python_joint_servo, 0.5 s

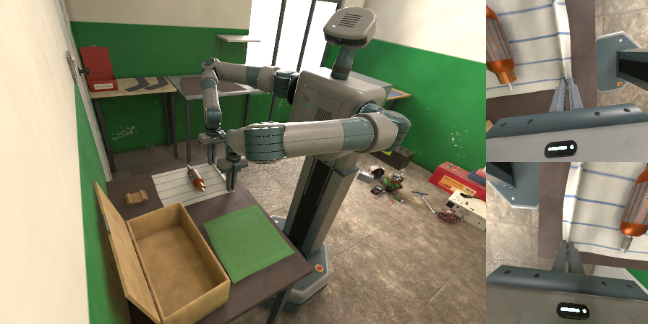R joints 80 72 -111 136 -115 72 -18, 374 -355 13, 0 0 -100, 100 -7 0, 7. L joints 93 -9 -118 106 -96 62 23, 389 -138 13, 0 0 -100, -100 6 0, 8. Torso joints 736. Base. Camera 850 526 739, -50 -65 -58, -83 55 10
right.servo_j([1.398, 1.250, -1.933, 2.368, -2.005, 1.253, -0.306])
right.gripper.move(0.007)
left.servo_j([1.619, -0.161, -2.065, 1.855, -1.675, 1.074, 0.400])
left.gripper.move(0.008)
torso.move(0.736)
base.move(0.000, 0.000, 0.000)

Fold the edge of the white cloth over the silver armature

right.servo_j([1.401, 1.246, -1.929, 2.351, -1.992, 1.251, -0.321])
right.gripper.move(0.004)
left.servo_j([1.619, -0.158, -2.066, 1.843, -1.672, 1.075, 0.386])
